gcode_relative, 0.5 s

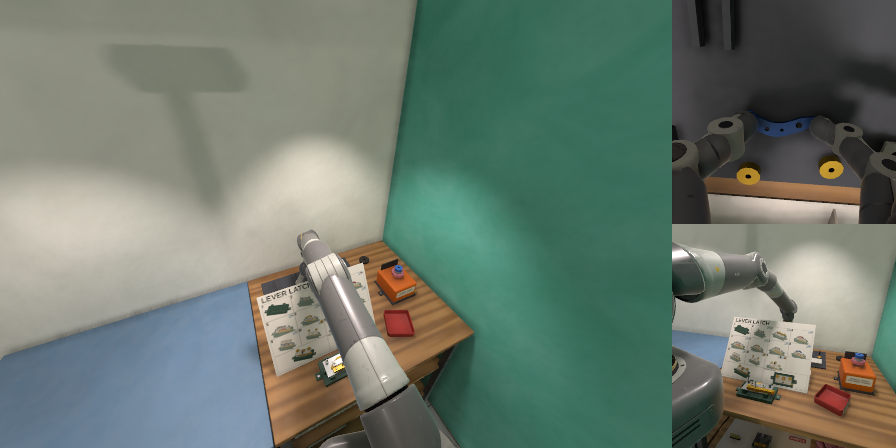R 789 145 32, 0 0 -100, 33 -94 0, 47, tips 0 -36 176, 30 121 160, 0 34 178, -30 118 163. Base. Camera 28 143 906, 82 -13 -56, -15 -99 0

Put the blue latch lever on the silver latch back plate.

G91 G1 X0.3 Y0.1 Z39.1 A0.0 B0.0 C0.0 S32.3
M100 (thumb) 0.0 1.4 -0.1
M100 (index) 0.0 -11.6 7.6
M100 (middle) 0.0 -1.5 -0.2
M100 (ring) 0.0 -10.9 7.1
